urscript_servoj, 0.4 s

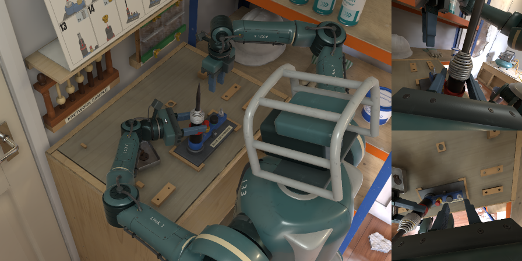R joints 115 59 -107 100 -76 93 38, 453 -310 1074, -1 0 -100, 2 -100 0, 36. L joints 78 1 -99 53 -5 69 76, 421 -184 1029, -56 -83 -9, -83 56 0, 46. Torso joints 420. Base. Camera -122 599 2101, 38 -53 -76, -79 -61 4
servoj([2.0118, 1.0300, -1.8706, 1.7454, -1.3279, 1.6194, 0.6706]) # right
rq_move(172) # right
servoj([1.3527, 0.0102, -1.7266, 0.9328, -0.0810, 1.2045, 1.3329]) # left
rq_move(149) # left
set_torso([0.420])
set_base([0.000, 0.000, 0.0000])

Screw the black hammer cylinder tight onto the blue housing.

servoj([1.2656, 0.3004, -1.6522, 1.5727, -0.0561, 0.3082, 1.2963]) # left
set_base([0.000, 0.000, -0.0001])
